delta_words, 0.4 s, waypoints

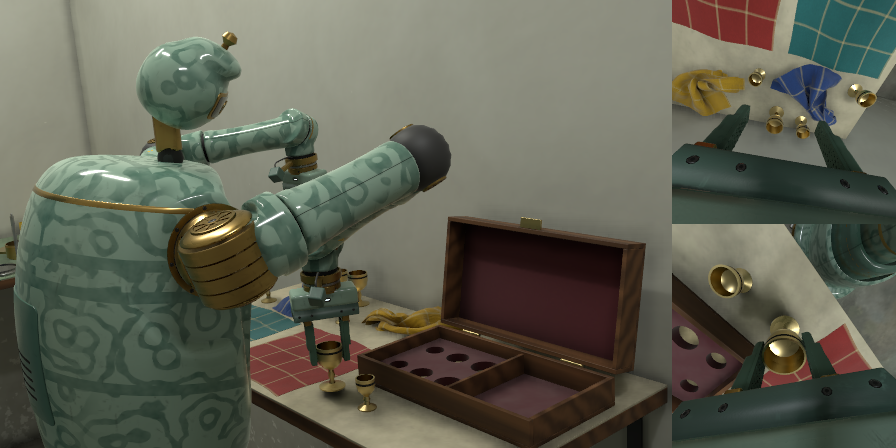R -53 517 1335, 2 100 0, -99 2 -16, 45. L -83 373 1751, 7 100 5, -62 0 79, 84. Base. Camera 586, -2 21 98, 100 8 0

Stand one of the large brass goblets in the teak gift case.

R right 20 up 55 cw 1 close 4 L right 0 tipaway 0 B500500500
